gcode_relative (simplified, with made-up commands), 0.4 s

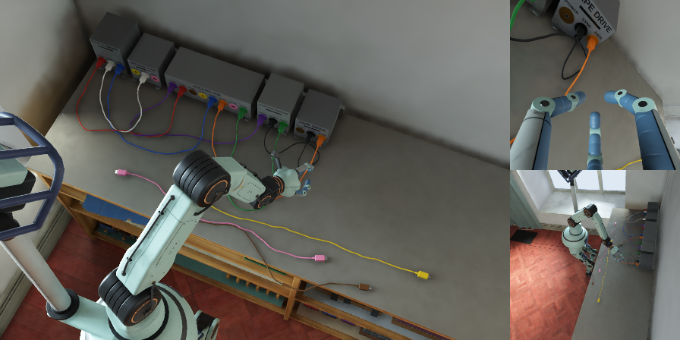R 550 -290 922, 70 -41 -59, -21 -90 37, 33, tips 0 -24 146, 21 12 146, -21 12 146. Base. Camera -206 -403 2512, 41 15 -90, 36 -93 0

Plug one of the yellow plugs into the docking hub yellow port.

G91 G1 X-36.7 Y-88.0 Z-2.7 A0.9 B1.1 C-12.1 S32.8
